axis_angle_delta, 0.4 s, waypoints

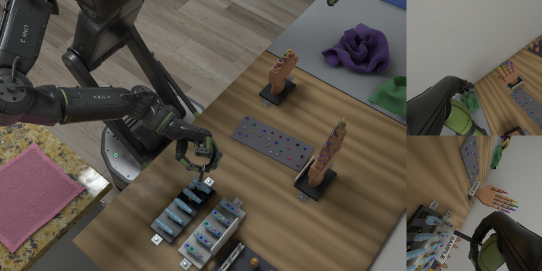R 519 -263 904, 76 -51 -41, 52 85 -11, 1, tips 17 39 107, 18 56 110, 4 55 115, -10 43 56, -22 42 51. L 522 95 1201, 0 0 -100, -100 0 0, 96, tips 15 12 123, 21 -106 124, 4 -106 125, -13 -107 122, -28 -104 102. Base. Camera 834 -586 1757, -38 40 -84, 77 64 -4

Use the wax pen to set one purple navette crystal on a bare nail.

right position: 0.0 0.1 0.0; rotation: 0.16 0.98 -0.06 0.2; gripper: 0.0; thumb: 0.2 1.7 -1.4; index: 0.5 -2.1 -1.7; middle: 0.1 -0.6 -0.3; ring: 0.0 0.0 0.0; little: 0.0 0.0 0.0
base: 0.0 0.0 0.0
